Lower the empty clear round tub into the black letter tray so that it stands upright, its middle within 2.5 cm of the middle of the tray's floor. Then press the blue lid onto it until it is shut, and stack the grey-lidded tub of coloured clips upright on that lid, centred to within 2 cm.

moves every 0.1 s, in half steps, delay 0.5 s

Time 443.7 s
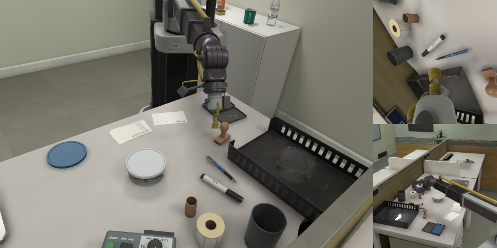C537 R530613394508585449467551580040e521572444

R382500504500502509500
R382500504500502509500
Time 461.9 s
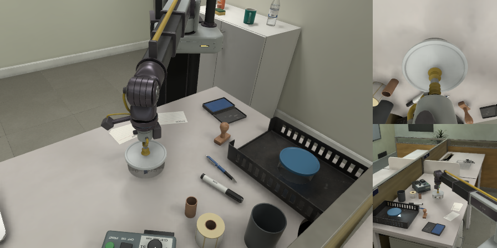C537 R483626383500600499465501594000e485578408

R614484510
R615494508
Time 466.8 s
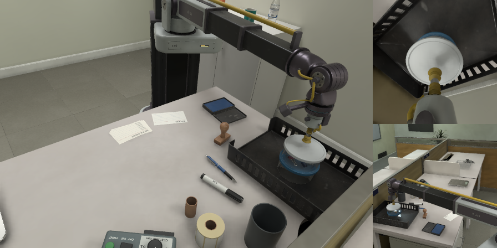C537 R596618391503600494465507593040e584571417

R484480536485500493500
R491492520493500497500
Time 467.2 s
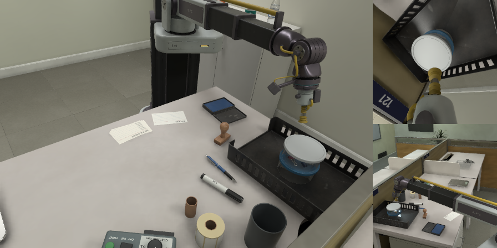C537 R592606399514594469467534588040e576563435

hold
hold
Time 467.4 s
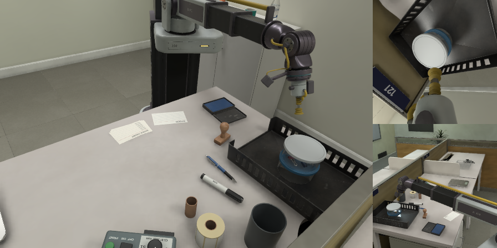C537 R590603404518591462469542585040e572562444

hold
hold
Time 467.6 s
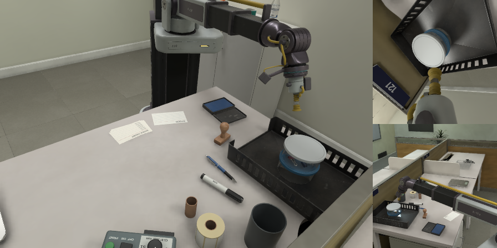C537 R589602406518590460469544584040e570561448

hold
hold
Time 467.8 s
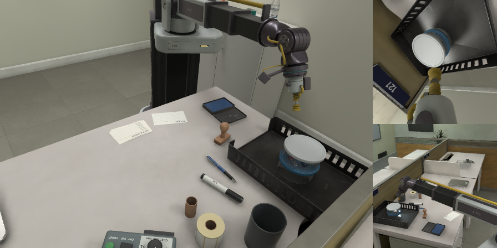C537 R589602406519590460469544584040e570561448

hold
hold
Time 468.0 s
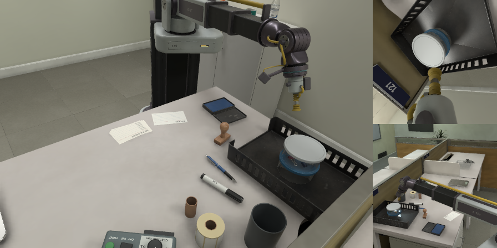C537 R589602406519590460469544584040e570561448

hold
hold
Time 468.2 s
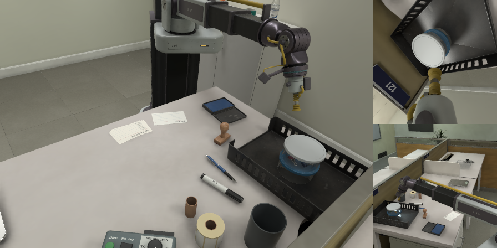C537 R589602406519590460469544584040e570561448

hold
hold
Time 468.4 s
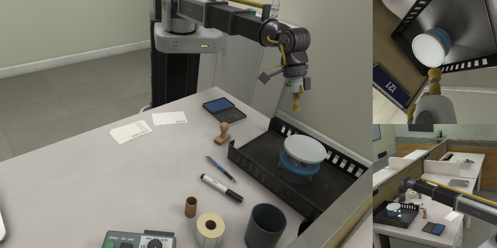C537 R589602406519590460469544584040e570561448

done
